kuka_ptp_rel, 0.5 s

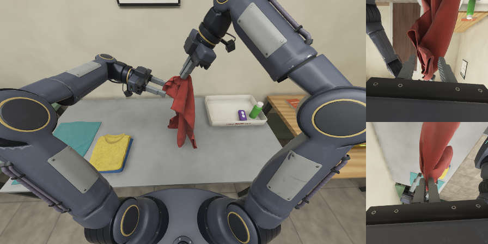R joints -18 25 25 54 -6 92 107, 461 -2 485, 9 49 -87, -93 -28 -25, 5. L joints -3 22 -2 78 52 93 79, 458 74 423, -17 -94 -31, 98 -18 0, 45. Torso joints 500. Base. Head 0 50. Camera 50 0 709, 64 0 -77, 0 -100 0

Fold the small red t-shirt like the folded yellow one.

R: GRIP(3.3)
L: PTP_REL {A1 -0.36, A2 0.05, A3 0.18, A4 0.56, A5 0.06, A6 -0.77, A7 -0.09}
L: GRIP(32.9)
